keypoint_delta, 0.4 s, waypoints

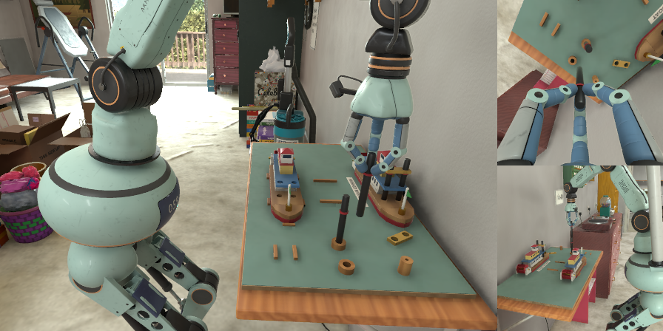R 212 224 499, 0 100 0, 99 0 13, 8, tips 0 -13 146, 11 6 146, -10 5 146. Base. Camera 451, 1 42 91, 100 -1 0

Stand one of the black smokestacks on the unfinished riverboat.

R469470575508499503493499499t500511494i485491491m516491490
